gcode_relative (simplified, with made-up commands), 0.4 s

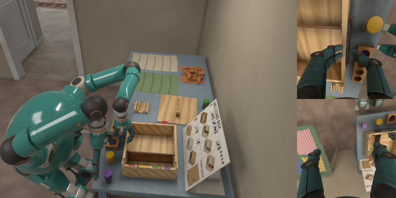R 407 -336 387, 0 0 -100, 0 100 0, 126, tips 0 -75 146, 12 74 147, -12 74 147. L 409 -10 120, 7 0 -100, -99 -9 -7, 17, tips 0 17 146, 12 -17 147, -12 -17 147. Base. Camera 617 -838 1090, -9 77 -63, 99 14 4

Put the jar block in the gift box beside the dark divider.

T2 G91 G1 X-2.4 Y-0.1 Z18.4 A0.0 B0.0 C0.0 S24.5
T2 M100 (thumb) 0.0 4.5 0.4
T2 M100 (index) 0.0 -5.3 0.0
T2 M100 (middle) 0.0 -4.4 -0.5
